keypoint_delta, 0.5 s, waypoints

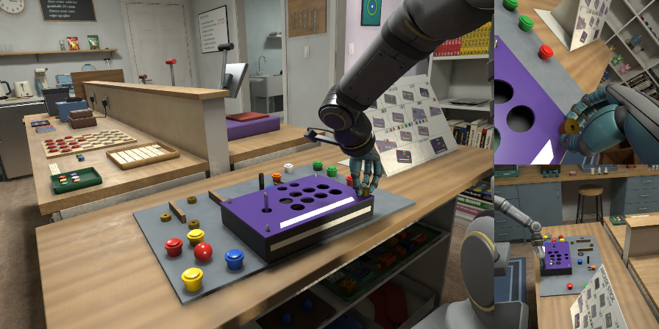R 231 277 624, -2 100 0, 80 1 60, 18, tips 12 24 104, 20 54 105, 5 55 105. Base. Camera 358, -2 31 95, 100 6 0

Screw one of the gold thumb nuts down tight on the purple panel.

R498501500515500535495499468t503508498i498494499m500496499 B500500500
